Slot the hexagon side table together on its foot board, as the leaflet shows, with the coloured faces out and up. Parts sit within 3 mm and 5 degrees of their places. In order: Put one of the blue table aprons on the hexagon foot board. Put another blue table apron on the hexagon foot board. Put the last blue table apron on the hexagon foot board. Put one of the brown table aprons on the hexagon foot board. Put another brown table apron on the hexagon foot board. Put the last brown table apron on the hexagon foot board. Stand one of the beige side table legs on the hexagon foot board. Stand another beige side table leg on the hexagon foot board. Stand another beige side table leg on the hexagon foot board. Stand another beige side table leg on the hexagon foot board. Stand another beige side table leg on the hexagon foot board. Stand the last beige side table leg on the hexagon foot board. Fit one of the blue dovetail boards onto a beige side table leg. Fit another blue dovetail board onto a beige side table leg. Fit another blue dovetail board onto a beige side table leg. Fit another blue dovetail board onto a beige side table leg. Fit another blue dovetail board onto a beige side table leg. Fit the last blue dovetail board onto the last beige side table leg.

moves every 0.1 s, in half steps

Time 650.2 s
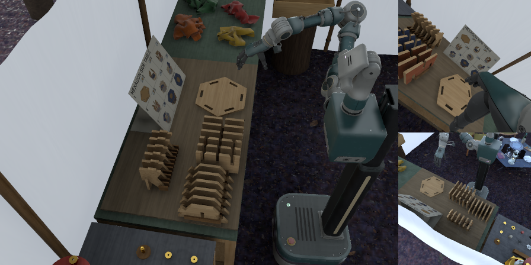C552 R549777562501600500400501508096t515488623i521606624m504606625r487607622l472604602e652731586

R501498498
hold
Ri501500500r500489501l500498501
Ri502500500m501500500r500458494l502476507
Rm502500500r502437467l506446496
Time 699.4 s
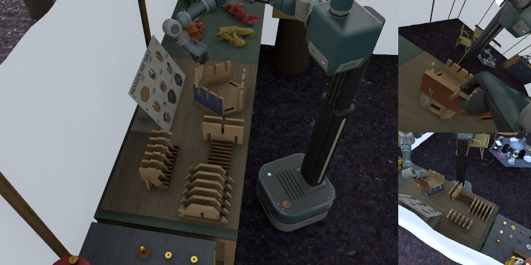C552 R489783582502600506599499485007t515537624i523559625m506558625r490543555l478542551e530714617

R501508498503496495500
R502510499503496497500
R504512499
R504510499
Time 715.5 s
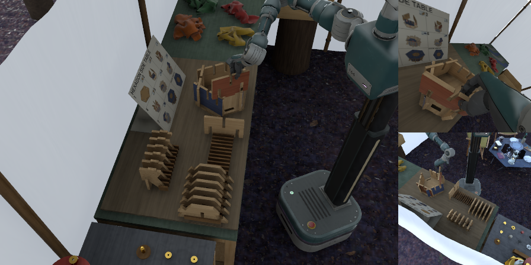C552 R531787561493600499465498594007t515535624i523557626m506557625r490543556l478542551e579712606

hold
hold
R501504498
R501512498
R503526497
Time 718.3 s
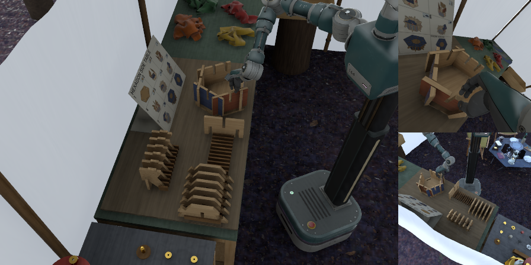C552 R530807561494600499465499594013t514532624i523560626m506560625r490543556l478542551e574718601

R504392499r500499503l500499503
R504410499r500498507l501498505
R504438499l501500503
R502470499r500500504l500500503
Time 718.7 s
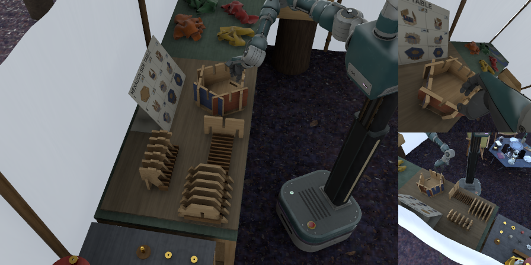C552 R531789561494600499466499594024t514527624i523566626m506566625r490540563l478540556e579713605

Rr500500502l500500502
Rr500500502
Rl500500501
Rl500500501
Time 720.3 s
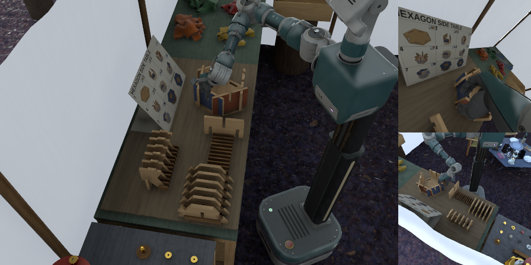C552 R494788532494600499466499594024t514527624i523566626m506566625r490541566l479539559e545712578

B532510499
B522507499
B511504500
hold
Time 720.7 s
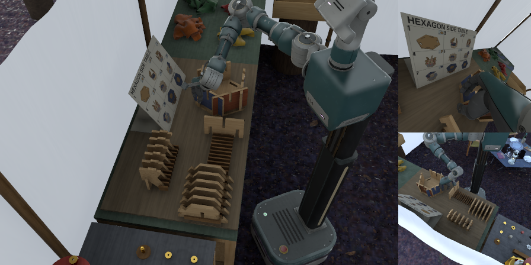C552 R488788527494600499466499594024t514527624i523566626m506566625r490541566l479539559e537712572

hold
hold
hold
hold
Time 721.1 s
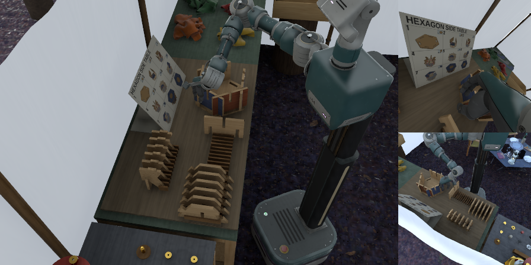C552 R489788527494600499466499594024t514527624i523566626m506566625r490541566l479539559e537712571

hold
hold
hold
R504498499500498500500t501501500i501499500m500499500
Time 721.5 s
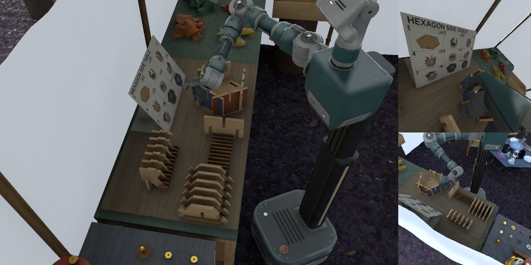C552 R488788527494600499466499594024t514527624i523566626m506566625r490541566l479539559e537712571

R507498496500490500500t501502500m500498500
R515498494500480500500
R525500491500462500500t500501500
R532500489500444500500
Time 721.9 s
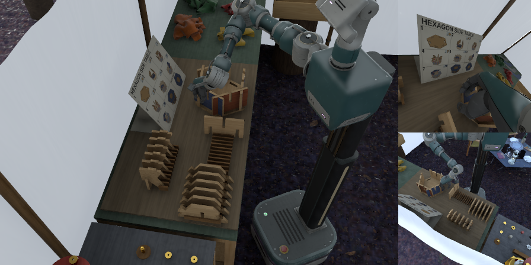C552 R491788526495600498449499586021t515529624i524565626m506565625r490541566l479539559e540712574

R534502489502432499500
R534502489502428499500
R530502488502428499500
R528504488500428500500
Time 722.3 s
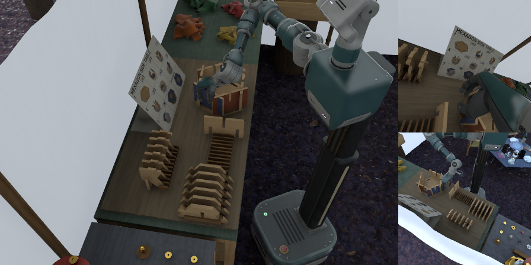C552 R497788524497600497414499551021t515529624i524565626m506565625r490541566l479539559e553711581

R528504488500426500500
R528506490500426500500
R527506491502426499500e575486524
R525508491502426501500e566488515
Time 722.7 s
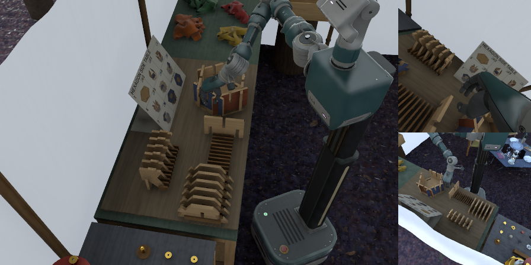C552 R502790522500600497400500502021t515529624i524565626m506565625r490541566l479539559e567708586

R522510490501426502500
R523514492500426500500
R522516490502428499500
R518514491502430501500
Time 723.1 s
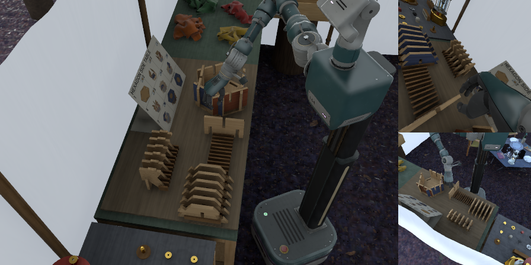C552 R507793521501600498412500453021t515529624i524565626m506565625r490541566l479539559e574704587

R516514491501438502500
R513514494501448502500
R511516493501452502500
R509516494501454502500
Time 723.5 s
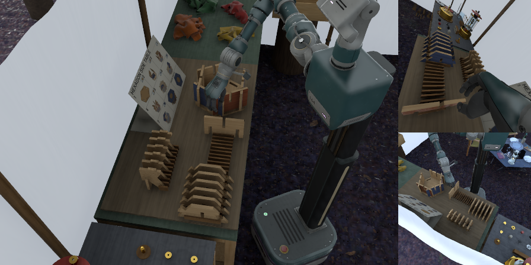C552 R509796520501600499434500425021t515529624i524565626m506565625r490541566l479539559e571699586

R509518494502456501500
R509518494502456501500
R511522493502450499500
R509526494500442500500
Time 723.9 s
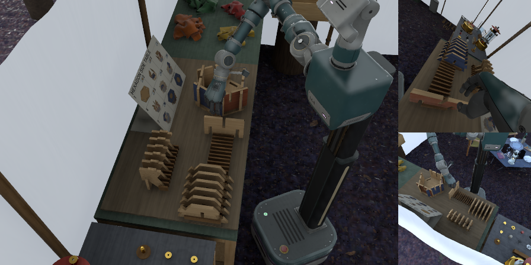C552 R510800520501600500462500408021t515529624i524565626m506565625r490541566l479539559e566702586

R507532494501446502500
R503532495499464502500
R503526497500482500500
hold
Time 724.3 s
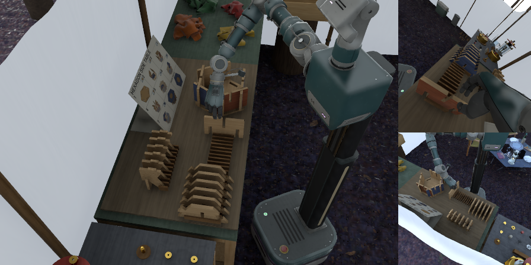C552 R510806519500600500484500401021t515529624i524565626m506565625r490541566l479539559e561707584

hold
hold
R503504497
R505512497
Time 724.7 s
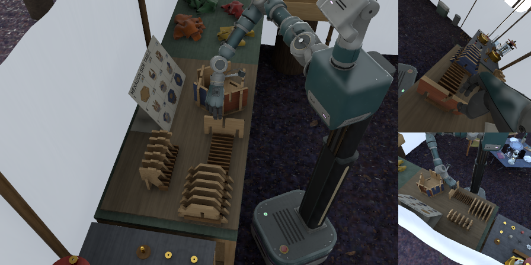C552 R511807519501600500484500401021t515529624i524565626m506565625r490541566l479539559e560707584

R507526496
R505536497502500499500
R505538497
R503530497t500503500i500495500m500497500
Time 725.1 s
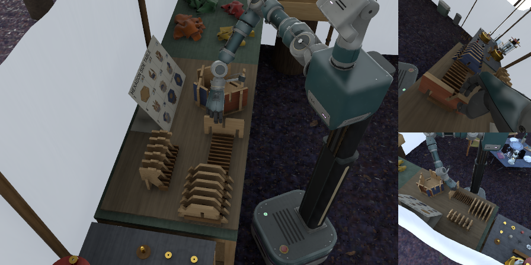C552 R511814519501600500484501401021t515529624i524565626m506564625r490541566l479539559e557710583

R503520497500500500500t500505500i500493500m500495500
R503510497i500493499m500495500
R502504499t500505500i499493499m500495500
R502500499t500504500i499494500m500495500
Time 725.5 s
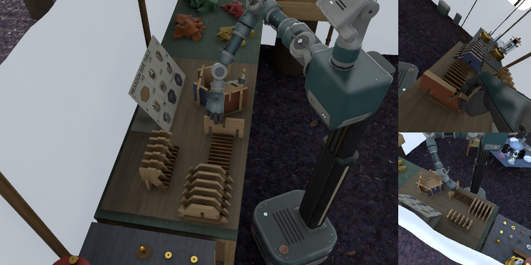C552 R511816519501600500484500401010t515533625i524557626m506558626r490541566l479539559e556711582

Rt500499500i500499500m500495500
Rt500505499i499497499m500499499
Rt501513496i499495498m500497498r500500498l500500498
R503496497t502521493i498492496m500494496r500500497
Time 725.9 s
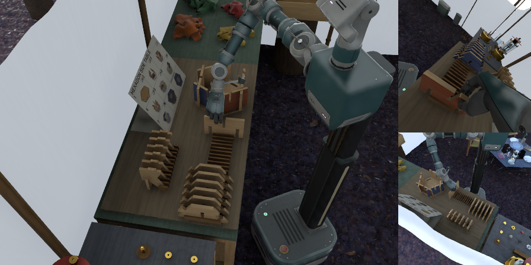C552 R511816519501600500484500401008t515534625i524557626m506557625r490541564l479539558e556711582

R503488497t502520493i498490496m500492496l501500497
R503472497i498489496m499491496r500500497
R502454499r500500497l501501498
R503428497r500500497l500500498
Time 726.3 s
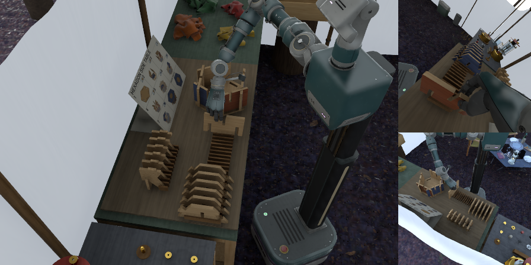C552 R511810519501600500484501401007t515534625i524556626m506556625r490540561l479540555e558709583

R501402498t502520493m500492496r500500497l500500498
R504382501
R504370507r500501497l500501498
R511380532500502500500
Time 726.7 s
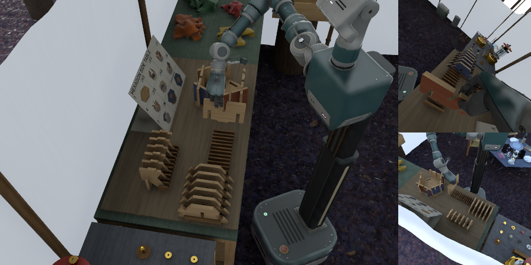C552 R511786520501600500484501401007t515535625i524556626m506557625r491541558l479540553e568701586

R517406572499506498500
R525444607499514498500r499501499l500501499e595466506
R526474628499520496500
R527494633499524496500
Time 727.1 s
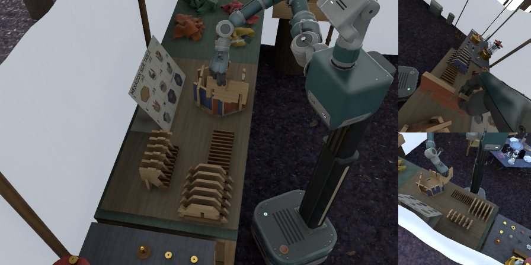C552 R516776542502600500473500404007t515535625i524556626m506557625r490542557l478541552e586693587

R526500636499526496500r500501499l500501499
R526500634499528496500
R528500635499528496500
R528500635499528496500
